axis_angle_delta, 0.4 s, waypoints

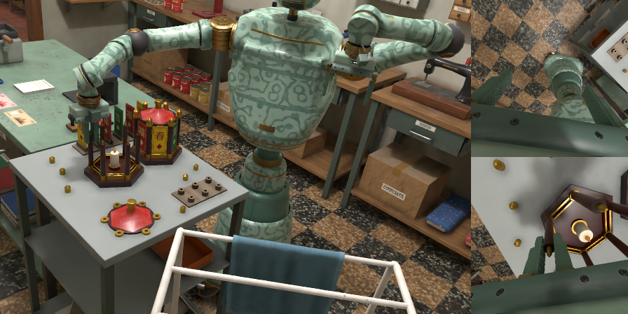R 519 -493 137, 0 0 -100, -87 50 0, 14. L 353 240 409, 1 0 -100, 0 -100 0, 110. Base. Camera 1612 238 852, -85 -20 -50, -30 95 13

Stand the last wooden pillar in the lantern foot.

right position: 0.0 0.0 -0.1; rotation: 0.87 0.37 0.33 0.1; gripper: 2.4
left position: 0.0 0.0 0.0
base: 0.0 0.0 0.0
